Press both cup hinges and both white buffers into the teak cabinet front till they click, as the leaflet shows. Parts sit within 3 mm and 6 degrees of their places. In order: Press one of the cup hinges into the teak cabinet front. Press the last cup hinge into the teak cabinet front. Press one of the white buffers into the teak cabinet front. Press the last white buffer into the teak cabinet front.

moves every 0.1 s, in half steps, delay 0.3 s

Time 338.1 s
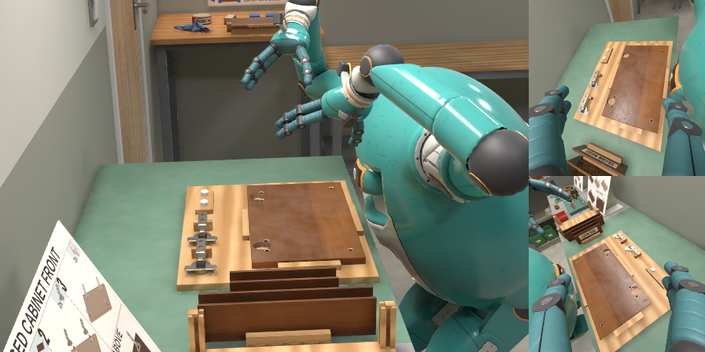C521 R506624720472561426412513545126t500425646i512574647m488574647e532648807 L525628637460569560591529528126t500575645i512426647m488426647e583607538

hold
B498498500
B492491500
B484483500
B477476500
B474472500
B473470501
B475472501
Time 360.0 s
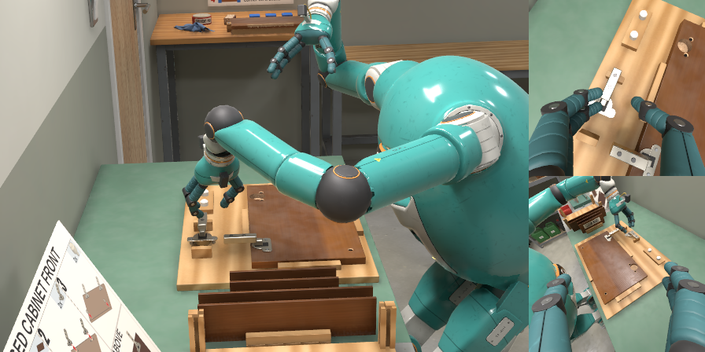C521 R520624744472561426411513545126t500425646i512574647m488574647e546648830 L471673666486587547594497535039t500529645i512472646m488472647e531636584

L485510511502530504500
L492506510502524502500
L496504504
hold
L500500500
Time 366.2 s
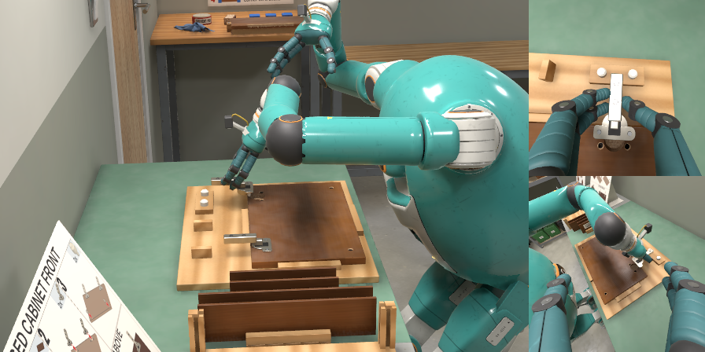C521 R520624743472561426411513545126t500425646i512574647m488574647e546648830 L481678712447585498497501600012t500513645i512484646m488484646e511631639

L504508500t500483492i500515494
L500510500
L500512500
L502512500
L500512500
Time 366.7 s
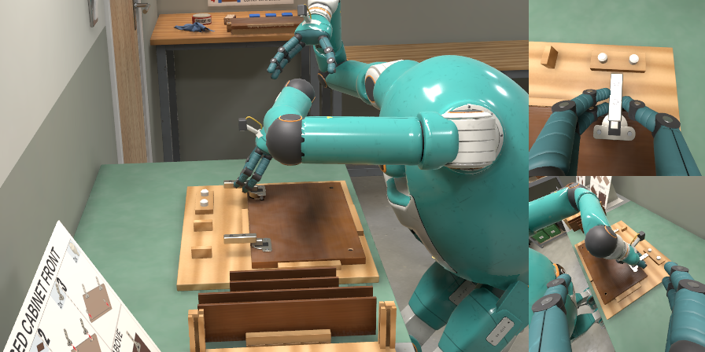C521 R520624743472561426411513545126t500425646i512574647m488574647e546648830 L486680712446584495496503600012t500513645i512484646m488484646e511632641

L500508500500500498500
hold
hold
Lt500487495i500511496m500512496
L502498500t500496499i500504499m500504499
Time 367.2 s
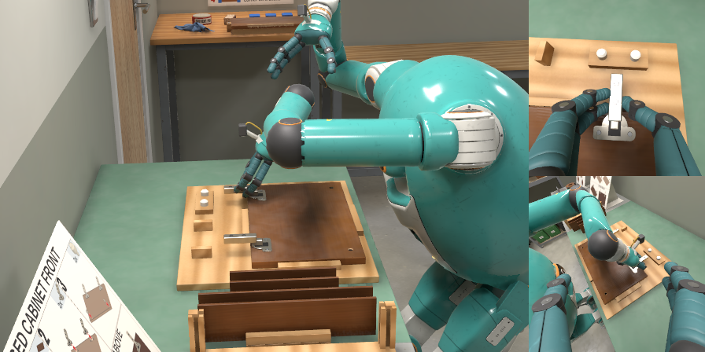C521 R520624744472561426411513545126t500425646i512574647m488574647e546648830 L486683712446584495496503600012t500513645i512484646m488484646e511633641

L504496500t500501500i500499500m500499500
L510494500502502500500t500502500i500498500m500498500
L524490499504502498500t500503500i500497500m500497500
L534486495504500496500t500503500i500496500m500496500
L535484485502500498500t500513500i500488500m500488500e499478484
L531488475t500514500i500489500m500489500e501462480
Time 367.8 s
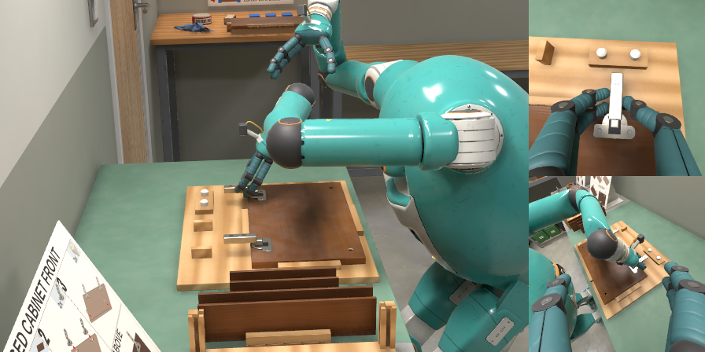C521 R520624744472561426411513545126t500425646i512574647m488574647e546648830 L487683713447584496497503600016t500516646i512482646m488482647e511633640

L520494465t500513499e501474468
L508500460t500506500m500496500
L503512472t500502500
L500514490i500499500
L500518500
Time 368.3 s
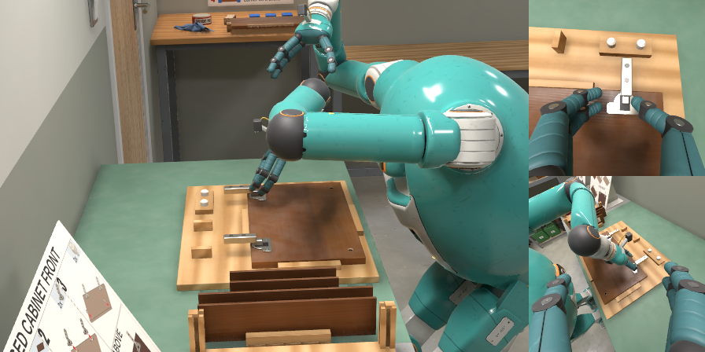C521 R520624744472561426411513545126t500425646i512574647m488574647e546648830 L496679706447585498497501600044t500532645i512470646m488470647e511628633

L500520500
L500526500
L500530498
hold
hold
